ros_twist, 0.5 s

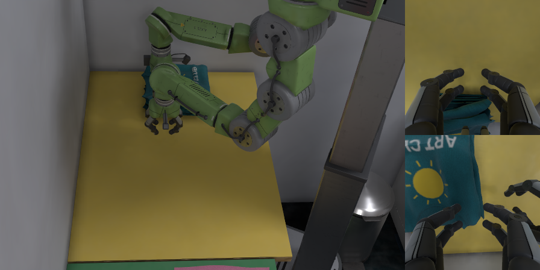R 508 -58 109, -2 3 -100, -47 88 3, 40, tips 19 -28 146, 18 28 147, -18 27 147, -18 -28 147. L 451 36 55, 11 -21 -97, 89 46 0, 31, tips 19 24 147, 18 -23 146, -18 -24 146, -18 24 147. Base. Camera -104 1206 1293, 24 -67 -70, -92 -40 6

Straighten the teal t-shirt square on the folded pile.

right_twist: {linear: {x: -0.004, y: -0.003, z: -0.017}, angular: {x: 0.02, y: 0.00, z: 0.00}}
right_gripper: {position: 0.040}
right_thumb: {thumb_x: 0.000, thumb_y: 0.000, thumb_z: 0.000}
right_index: {index_x: 0.000, index_y: 0.000, index_z: 0.000}
right_middle: {middle_x: 0.000, middle_y: 0.000, middle_z: 0.000}
right_ring: {ring_x: 0.000, ring_y: 0.000, ring_z: 0.000}
left_twist: {linear: {x: 0.000, y: 0.000, z: 0.000}, angular: {x: 0.00, y: 0.00, z: 0.00}}
left_gripper: {position: 0.031}
left_thumb: {thumb_x: 0.000, thumb_y: 0.000, thumb_z: 0.000}
left_index: {index_x: 0.000, index_y: 0.000, index_z: 0.000}
left_middle: {middle_x: 0.000, middle_y: 0.000, middle_z: 0.000}
left_ring: {ring_x: 0.000, ring_y: 0.000, ring_z: 0.000}
cmd_vel: {linear: {x: 0.000, y: 0.000}, angular: {z: 0.000}}
